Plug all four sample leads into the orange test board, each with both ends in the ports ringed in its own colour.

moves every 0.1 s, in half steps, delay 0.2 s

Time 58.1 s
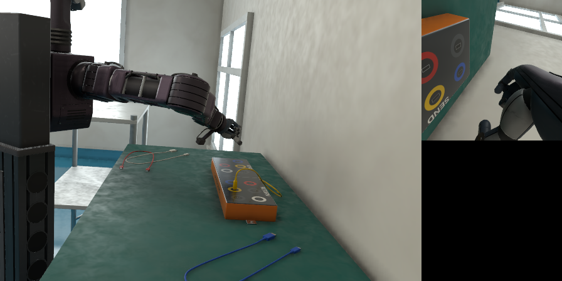C511 R531566562585553507492500600028t513511590i513568591m505536562r492534556l482533550e488522473

R505498468500506500500 B502500513
R504500470500506500500 B502500513
R503500473500506500500 B502500512
R502500475 B501500511
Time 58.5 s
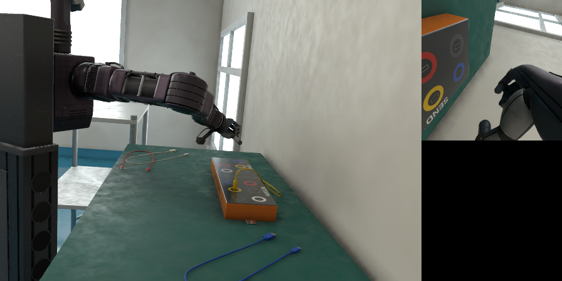C511 R531566562584553507491500600028t513511590i513568591m505536562r492534556l482533550e486521474

R504500476500504500500 B501501509
R502498477500504500500 B501501509
R502498482498504499500 B501500508
R502500484498504499500 B501500508
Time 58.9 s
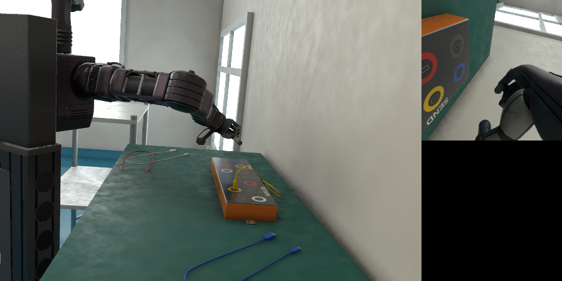C511 R531566563584553508491500600028t513511590i513568591m505536562r492534556l482533550e486520474

R503500484 B501500507
R502500488500502500500 B501500506
R501498492500502500500 B500500504
R500500494 B500500503
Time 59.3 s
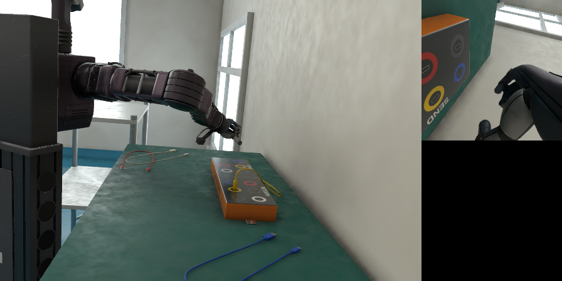C511 R531566563585553507491500600028t513511590i513568591m505536562r492534556l482533550e485519475

R498500493 B500500503
hold
R498498499500502500500
hold
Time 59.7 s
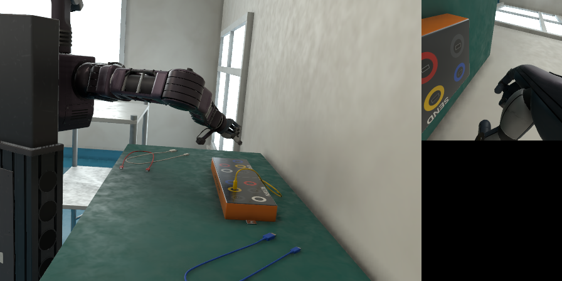C511 R531566562585553508491500600028t513511590i513568591m505536562r492534556l482533550e484519475

hold
R499500502
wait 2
R499500502499500502500
R506500502499500510500
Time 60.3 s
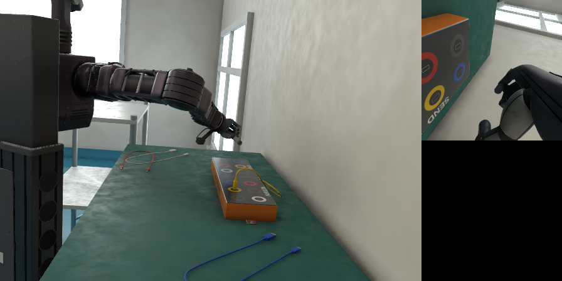C511 R531566562585553507492500600028t513511590i513568591m505536562r492534556l482533550e484519475

R514500503499500521500
R520502505497500533500
R521506505497500539500
R523508508495500543500
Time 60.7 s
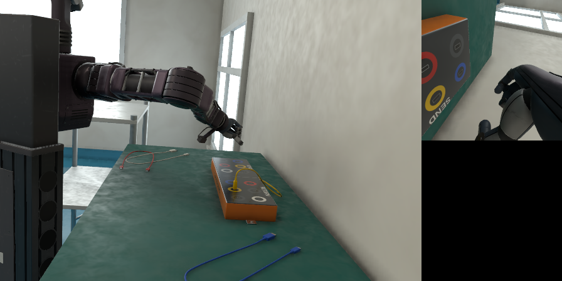C511 R532566562581559506492500600028t513511590i513568591m505536562r492534556l482533550e485518475

R523510508497502544500
R521510507497502544500
R521512507498502542500e522514529
R518514509498500542500e523530530
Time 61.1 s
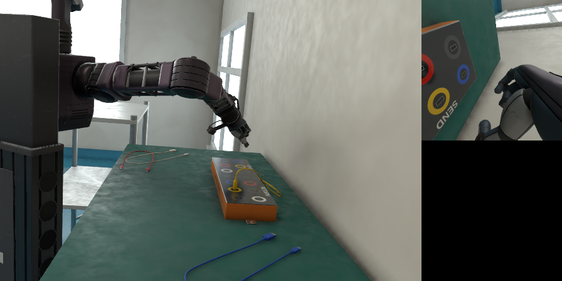C511 R537569563559581504493501600028t513511590i513568591m505536562r492534556l482533550e489511482

R518516510497500544500
R518518509497500544500
R518520509497500544500
R518522509497500544500
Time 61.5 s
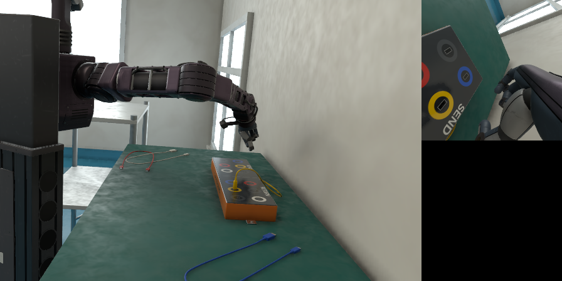C511 R540572564536593502493501600028t513511590i513568591m505536562r492534556l482533550e493515487

R518524509497500544500
R520528509498500542500
R518532509497500537500
R513536507497500527500
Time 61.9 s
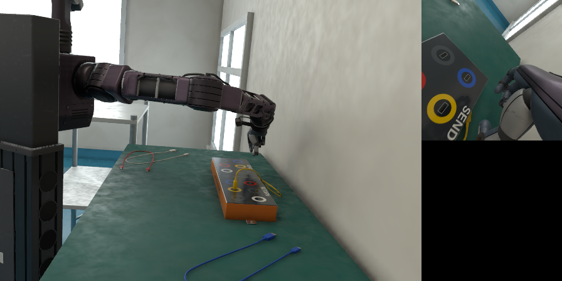C511 R543576566507600500493500600028t513511590i513568591m505536562r492534556l482533550e498523497

R509538505499500515500
R504526501
R500510500499502502500
hold
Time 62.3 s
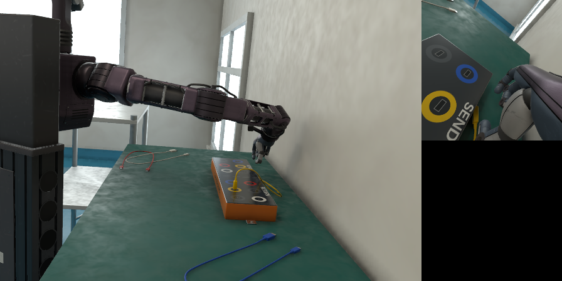C511 R546584567486599500492499600028t513511590i513568591m505536562r492534556l482533550e501531510

hold
hold
R496514501499500497500
R492528499
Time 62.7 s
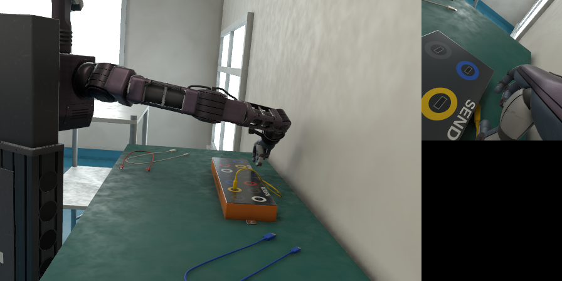C511 R546585567486599499493500600028t513511590i513568591m505536562r492534556l482533550e501531510

R492540499
R496542501
R497536501
R498526499
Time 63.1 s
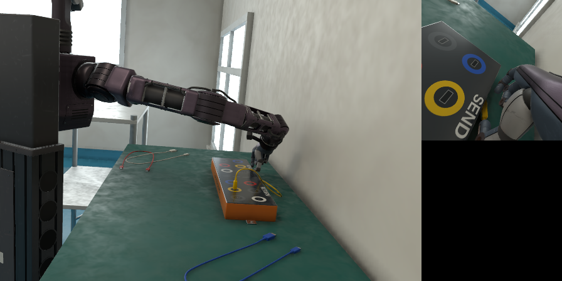C511 R545592567486599499493500600028t513511590i513568591m505536562r492534556l482533550e501533511

R498518499
R500512500
R504504501499500497500
R510500501500498494500
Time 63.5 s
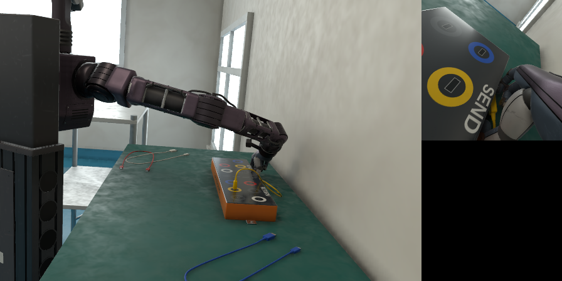C511 R546597567487599499493500600028t513511590i513568591m505536562r492534556l482533550e501535512

R518498502501498485500
R523498502502500475500
R525496502502500471500
R525496501503500469500
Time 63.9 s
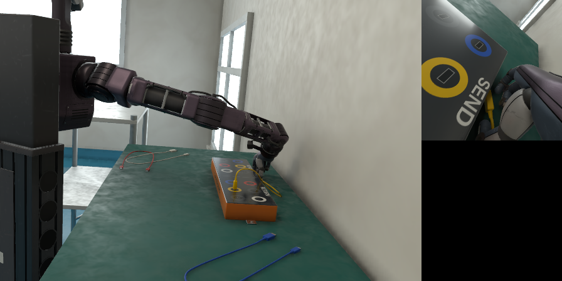C511 R549597568495600499492500600028t513511590i513568591m505536562r492534556l482533550e501535512

R523498502502500475500
R516498502502500482500
R510498501500500489500
R502498501
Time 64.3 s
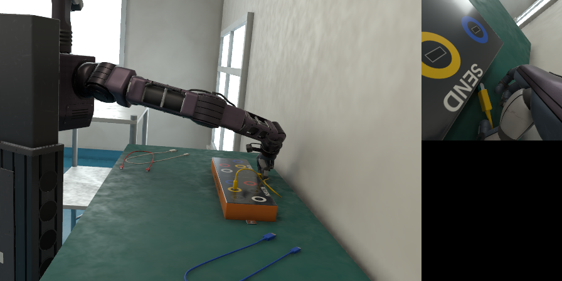C511 R554597568511599501492500600028t513511590i513568591m505536562r492534556l482533550e501534510

R494496500500500500500
R489488500501500503500
R492468497
R495450496499504502500
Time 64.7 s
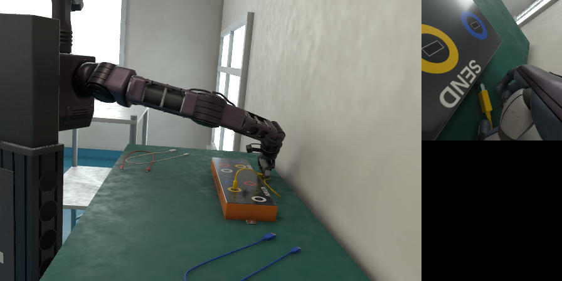C511 R555596568514599501492500600028t513511590i513568591m505536562r492534556l482533550e501533509

R499452496500516506500
R499470496500528513500t501504500i501495500
R501484496501536515500t501505500
R501490496502540513500i500495500
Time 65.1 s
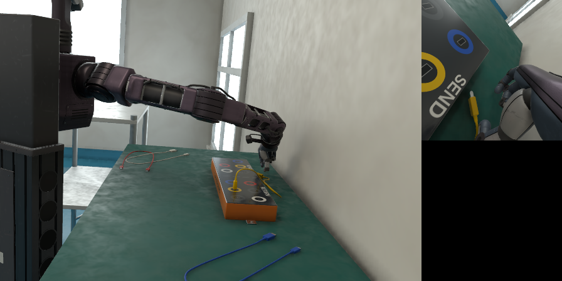C511 R554588567511599500499500600028t513511591i513567591m505536562r492534556l482533550e500530506

R501492496504540514500t500503500i500497500
R499494496504540514500t500502500
R499498497504538512500
R499498497504538512500t500499500i500498500
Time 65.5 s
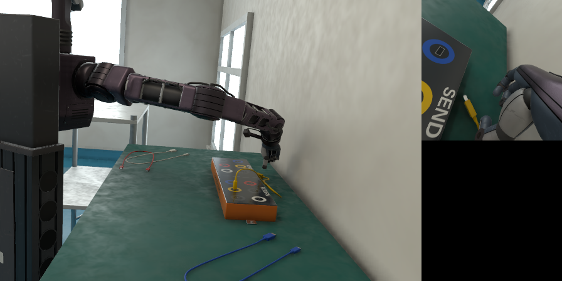C511 R555586566499600500529500596020t513517591i514561591m505536562r492534556l482533550e500528503

R499498496506538513500t500505499i501493498m500500498r500500498l500500499
R499498496508540513500t500502500i500498500m501500500r500500499l500500501
R499498496509540512500t501501500i500502501r500499500l500500501
R499500496509540510500m500500501r500500501
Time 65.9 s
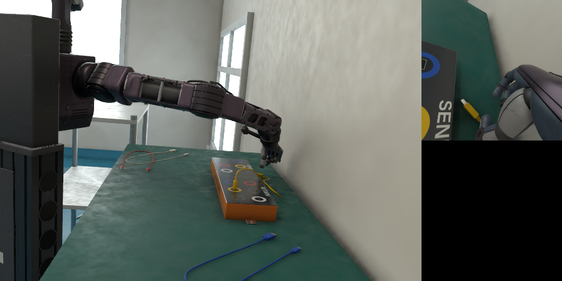C511 R555586565492600504550500587015t513519590i514557590m505536561r492534555l482533549e499527501

R499502497509538510500
R499502497509538510500
R499504497509536510500
R499504497510530508500
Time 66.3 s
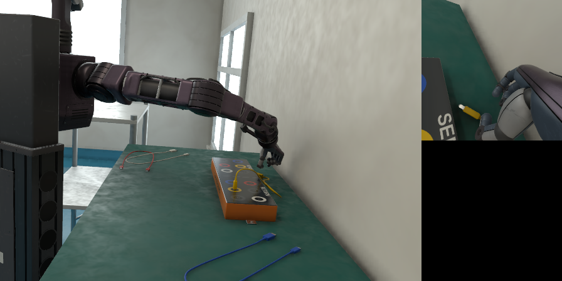C511 R555587565487598515573500568017t514518590i514560592m505536562r492534555l482533551e498524498

R498502499507520505500
hold
hold
hold
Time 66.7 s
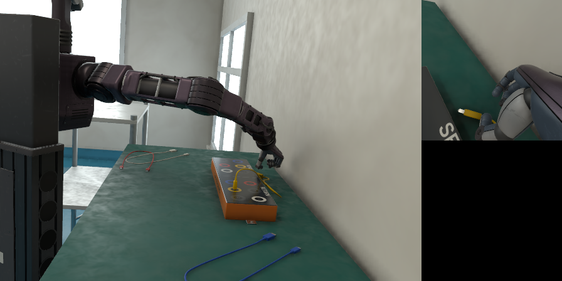C511 R555587565486597521583500556017t514518590i514561592m505536562r492534556l482533551e498524497

hold
hold
R497500503
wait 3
R495500502502488501500t500502500i500499500
R493500502503474503500t500505499i500495498r500500499l500500499
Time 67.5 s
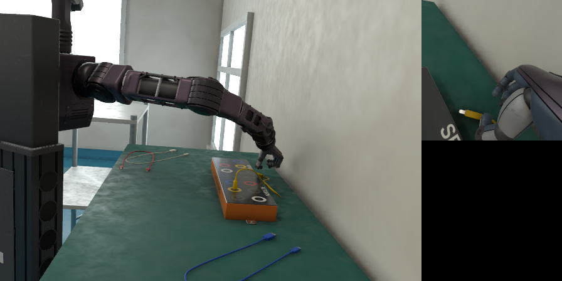C511 R555588565486597521583500556017t514518590i514561592m505536562r492534556l482533551e498524497

R490502503504466506500t500502500i500497500r499500500
R492502504506464506500t500505498i501494498m500500499r500500499
R492504506506462506500t500499501i500500501m500500501r500500501
R492508506507462505500t500499501i500501501
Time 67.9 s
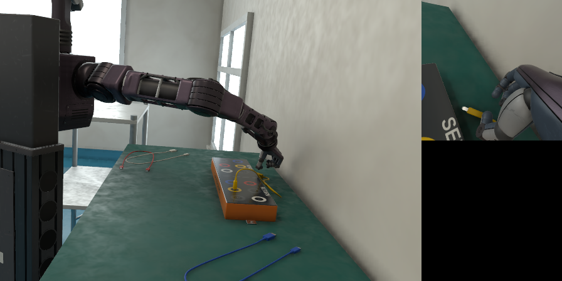C511 R554588565480596520572501569013t514522590i514557591m505536562r491534555l482533550e499526499

R490522505505472504500m500500501
R489538502501484503500
R491540501500494500500
R495530502
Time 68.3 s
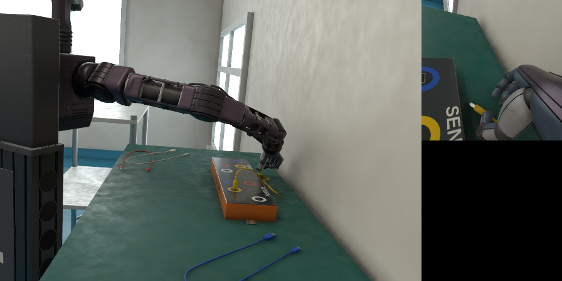C511 R552590566472594519556500583013t514521591i514557592m505536563r492534556l482533550e500530503

R497516501
R497506501
hold
hold
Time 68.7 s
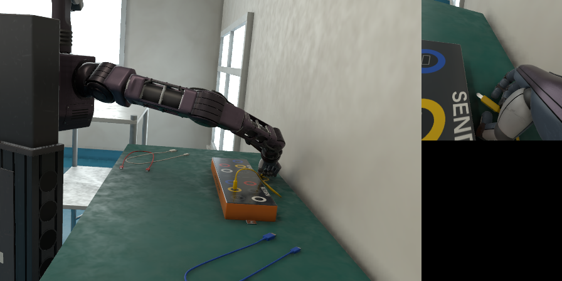C511 R551597566472594519554500584013t514521591i514557592m505536563r492534556l482533550e500533505

hold
Rt500505500i500495500
hold
Ri500495500
Ri501495500
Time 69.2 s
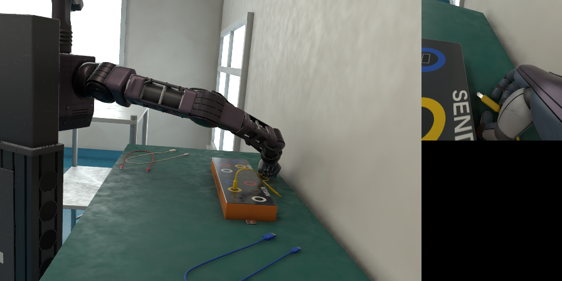C511 R551597566472594518554500584012t514522591i514556592m505536563r492534556l482533550e500533505

Ri501495500
Rt500498500i501494500
Rt500497500i500494500
Ri500494499
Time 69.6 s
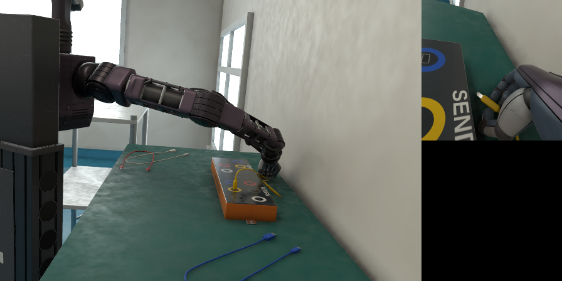C511 R551597566472594518554500584004t514526591i515550592m505536563r492534556l482533550e500533505

Rt501504498i501496497r500500499
Rt501514495i502490493m500500498r500500498l500500499
Rt502520490i503485488m500500497r500500497l501500498
Rt502520489i503484487
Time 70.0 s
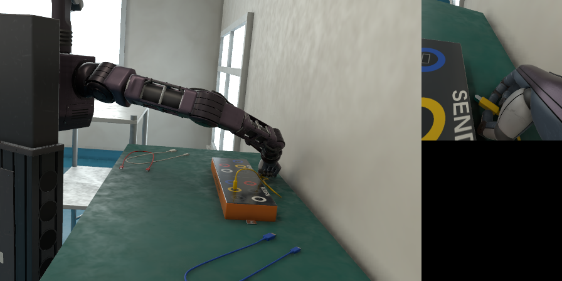C511 R551597566472594518554500584002t515525590i516544591m505536563r492534555l482533550e500533505

Rt503520489i504482486m500500497r500500498l501501498
Ri504481485m500500497r500500498l501500498
Rr500500498l500500498
Rt504520488m500500497r500500498l500500498
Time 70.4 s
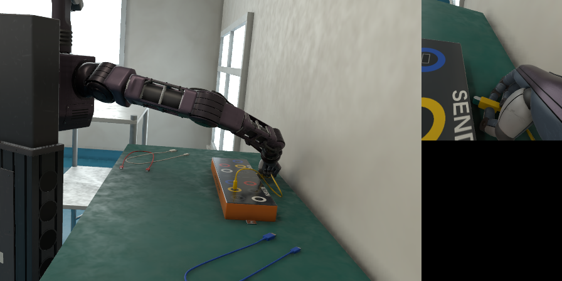C511 R551597566472594518554500584000t514528590i516545592m505536559r492534553l483533547e500533505

hold
R497496501i505481484m500500497r500500498l500500498
R497476501
R496452505
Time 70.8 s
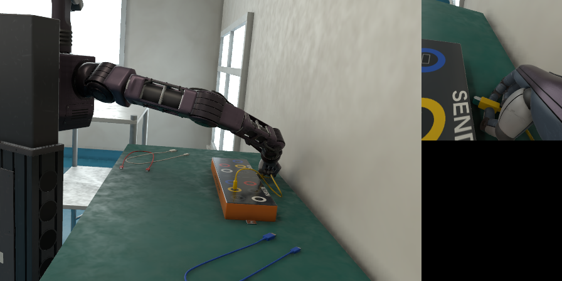C511 R551597566472594518554500584000t514528591i516544592m505536555r492534550l482533545e500533505

R492424512m500501499r500501498l500501499
R484408520500502500500
R477404530501512503500
R471412541501526503500
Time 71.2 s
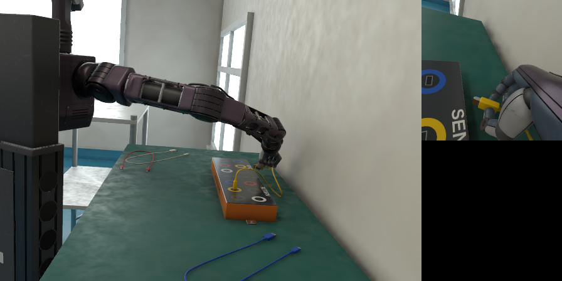C511 R550584568472594518554500584000t513528591i516544592m505537553r492534548l482534543e499527501

R469428544501536503500
R467442546503540503500i505481483m500501499r499501499l500501500
R467454546503542503500
R468464548503542503500
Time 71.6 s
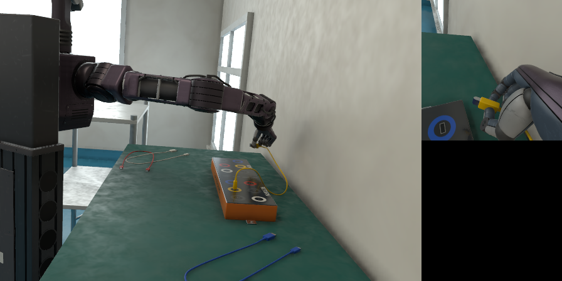C511 R545570575474594524568500573000t513528591i516544592m505537553r492535548l482534543e498523497

R470472549505542504500
R469478551505542504500
R469482551504542501500
R470488553504544501500
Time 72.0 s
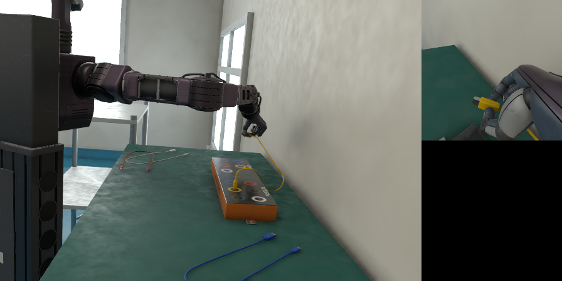C511 R540563585480593532586500551001t513528591i516544592m505538552r491535547l482535543e498522497

R471492558504544501500
R469498563504542501500e517524565
R469508574504540499500
R471516581504534499500
